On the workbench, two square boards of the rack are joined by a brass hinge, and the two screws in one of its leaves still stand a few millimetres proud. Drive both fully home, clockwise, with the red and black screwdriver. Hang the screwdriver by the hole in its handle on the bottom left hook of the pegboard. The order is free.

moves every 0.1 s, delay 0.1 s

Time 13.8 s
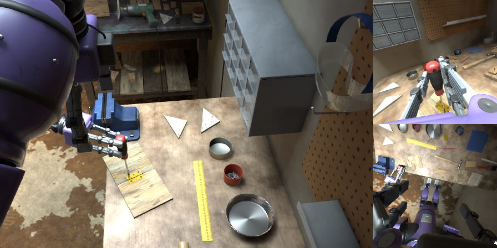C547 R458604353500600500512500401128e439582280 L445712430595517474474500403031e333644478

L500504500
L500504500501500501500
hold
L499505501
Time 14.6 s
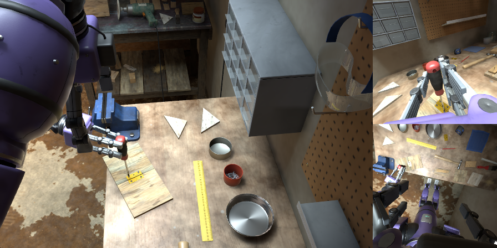C547 R458604352500600500512500401128e439582281 L445713429595518474474500403031e333645478

L501504503500522501500e532473503
L503504504501527502500e531477503
L503504504502528502500e527491502
Re500500500 L502504504503529500500e521506502
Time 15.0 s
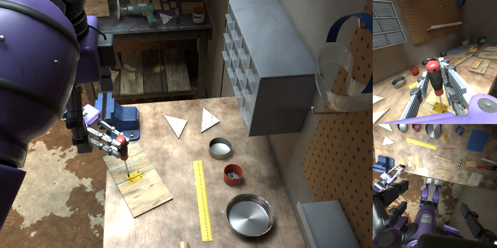C547 R459604353500600500512500401128e440583281 L446713430582517445444499417031e343637479

L500504504502525500500e517514501
L501505503503517500500e510514501
L501505502502512500500e510510500
L501505502502511500500e512509500
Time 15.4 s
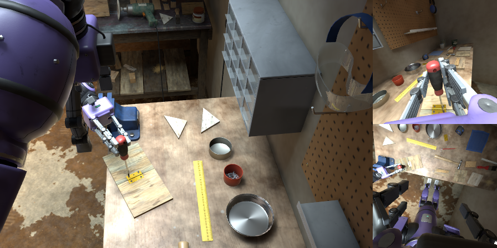C547 R458604352500600500512500401128e440583281 L446713431559518421420499440031e350641479

L501505501502511500500e516506500
L501505501502511500500e523498499
L501505502502511500500e529493498
L502505502502511500500e531493497
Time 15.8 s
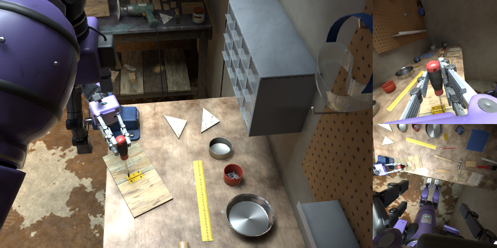C547 R458604352500600500512500401128e440583281 L446713431545518413411499454031e358643479

L501506502502511499500e533494496
L501506501502512499500e537494494
L502506501502515499500e541495491
L502505501502516499500e543498489
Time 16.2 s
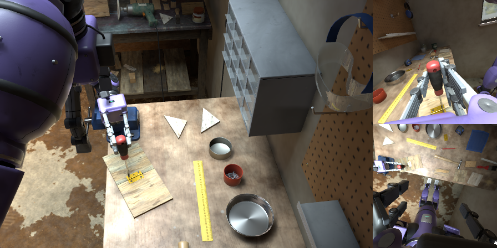C547 R458604352500600500512500401128e440583281 L447713432528518406404499471031e372640478

L502505501502516499500e542500487
L502505501502516499500e540503486
L502506501501517498500e543504482
L502506500501522498500e553508473
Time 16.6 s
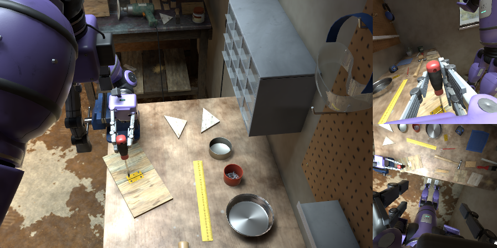C547 R458604352500600500512500401128e439582281 L448713432504518402400498496031e390640472

L504505499502525499500e555511467
L504505499502517499500e535508477
hold
hold
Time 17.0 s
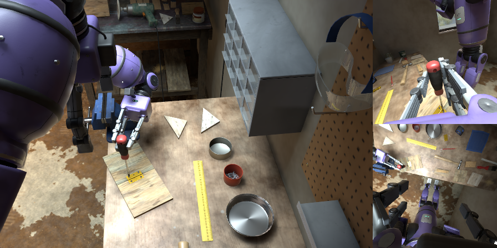C547 R459605352500600500512500401128e439582281 L449713432477518404403498523031e410643461

hold
L501500500500496500500
L502496500500490502500
L500495501500480501500
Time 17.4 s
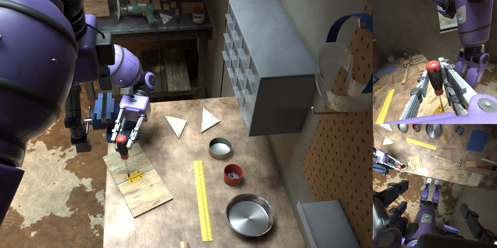C547 R458604353500600500512500401128e440582281 L449713432482518403402498518031e409642462

L496496501500471500500
L492499501499461500500
L493500500499453500500e414479529
L495500499500451500500e410485522
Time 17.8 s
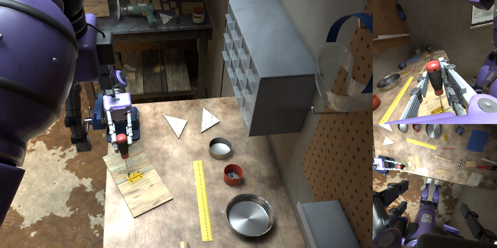C547 R458604353500600500512500401128e439582281 L447712432530517406405498469031e390632472

L496498498500452500500e426486511
L496499497500458501500e454490503
L496500497500464501500e475494501
L498499497499467500500
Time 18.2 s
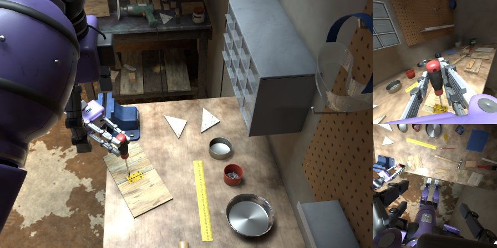C547 R458604352500600500512500401128e440583281 L446711430582517446445498416031e360627478

L497501497499466500500
R502504500 L497504497499465501500e525522502
L500502497500465501500e539532500
L500502498501470501500
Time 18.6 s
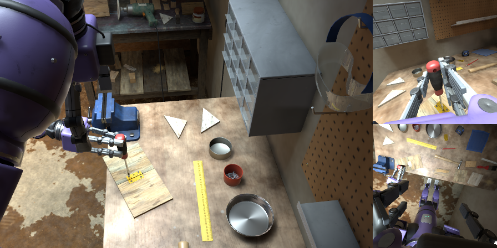C547 R458604353500600500512500401128e439582281 L445711429598517494494496400031e362631478

L499502498500474501500e547537492
L498502498500481500500e554525487
L499501499500490499500e547509486
L502499500500496499500e530500489
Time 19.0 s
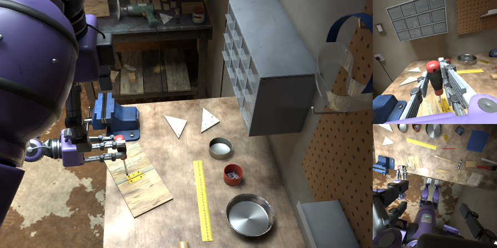C547 R458604353500600500512500401128e439582281 L444712428595518526527497404031e382644475

Le515498494
hold
hold
hold
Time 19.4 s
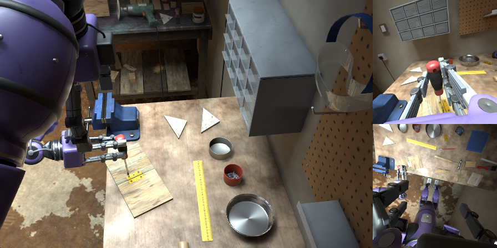C547 R458604352500600500512500401128e439582280 L445712428594518528529497404031e390644473

hold
hold
L500501500
L499502501e496505500
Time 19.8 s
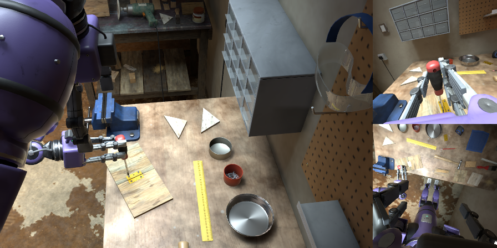C547 R459604352500600500512500401128e439582281 L445712428594518528529497404031e390644473

L499503501e494506501
L499504501e494506501
L500504500500500501500e494506501
L500505500500502502500e489502503
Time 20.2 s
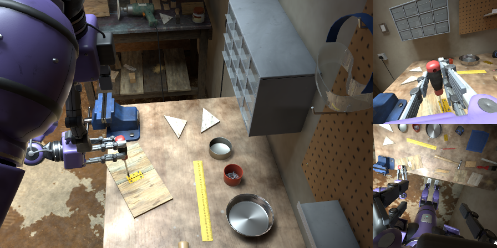C547 R458604353500600500512500401128e439582281 L445713428594518528529497404031e388646473

L500505502499514501500e462483513
L500504503499528501500e440464515
L498504505500535501500
L498503504501536501500
